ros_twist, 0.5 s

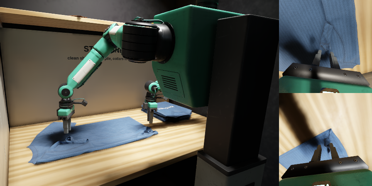R 478 -40 84, 0 0 -100, -98 19 0, 29. L 515 436 82, 0 0 -100, -90 43 0, 29. Base. Camera -488 525 493, 87 -44 -21, -44 -90 4

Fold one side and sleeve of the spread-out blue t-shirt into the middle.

right_twist: {linear: {x: -0.001, y: 0.000, z: -0.019}, angular: {x: 0.00, y: 0.00, z: -0.01}}
right_gripper: {position: 0.029}
left_twist: {linear: {x: 0.001, y: -0.001, z: -0.020}, angular: {x: 0.00, y: 0.00, z: 0.00}}
left_gripper: {position: 0.029}
cmd_vel: {linear: {x: 0.000, y: 0.000}, angular: {z: 0.000}}
